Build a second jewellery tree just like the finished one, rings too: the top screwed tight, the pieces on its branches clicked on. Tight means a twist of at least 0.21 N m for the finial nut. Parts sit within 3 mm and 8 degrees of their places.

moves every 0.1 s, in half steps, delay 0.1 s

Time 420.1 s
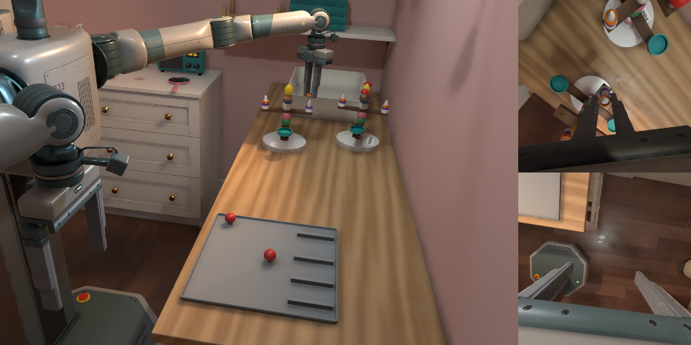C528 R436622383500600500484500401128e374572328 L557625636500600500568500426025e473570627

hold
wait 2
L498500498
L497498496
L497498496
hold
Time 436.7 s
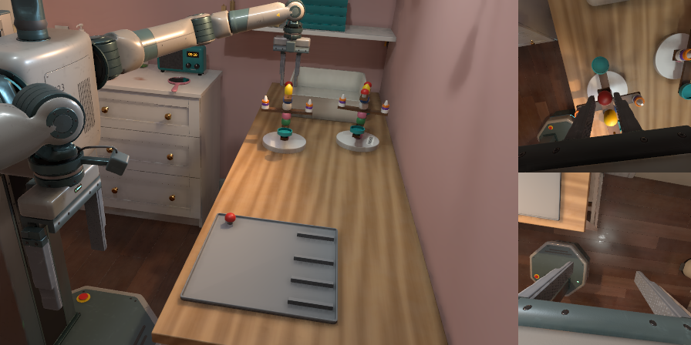C528 R436622383500600500484500401128e374573328 L537617648500600500598499482038e454571643

Re504502499 L467450398500508500500e485486509
L459468379500510500500e485494509
L456492370500510500500e487504508
L455506366498512500500
L457516365498512500500
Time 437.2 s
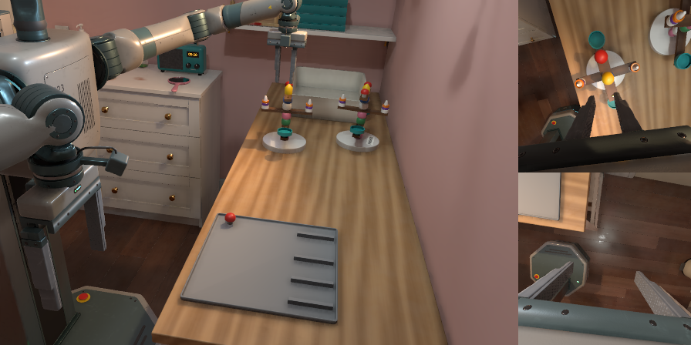C528 R436622383500600500484500401128e374573328 L530611624501600501597499476038e451569645

L455524366496512503500
L457528365496510503500
L457532367496510503500
L457536367498510500500
L458540369498512500500e533504478
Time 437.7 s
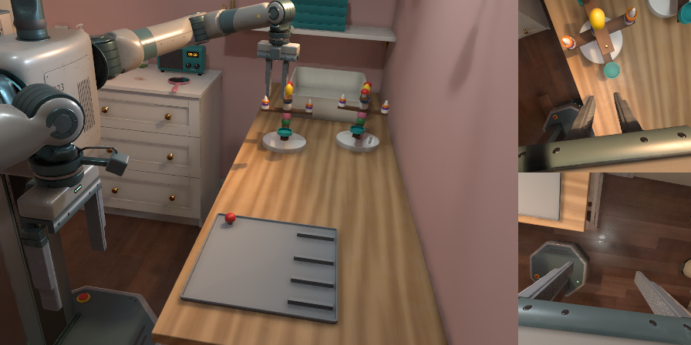C528 R436622383500600500484500401128e374573328 L522617596501600500595499468038e454571644

L458542369498512500500
L458544369498510502500
L458546369498510502500
L458546371498510502500
L458548373496510501500e560508447
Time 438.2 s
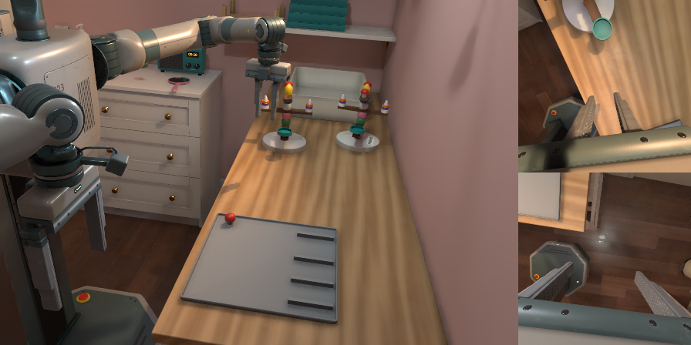C528 R436622383500600500484500401128e374573328 L513627569501600501592500461038e464573636

L458548373496512501500
L459550375498510500500
L459550375498512500500
L459552377498510500500
L459554377498510500500
